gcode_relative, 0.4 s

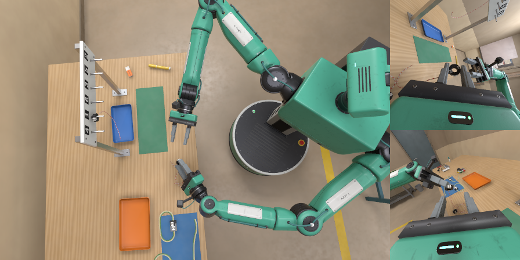R 487 -434 239, 89 39 -23, 36 -92 -16, 46. L 566 -373 228, -32 -91 -26, -61 -1 79, 29. Camera 568 -289 1261, -15 -11 -98, -58 82 0

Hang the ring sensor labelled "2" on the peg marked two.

T1 G91 G1 X18.2 Y5.9 Z6.6 A0.6 B0.2 C-0.1 S45.9
T2 G91 G1 X-4.8 Y-23.6 Z33.6 A-2.0 B8.6 C0.8 S19.1
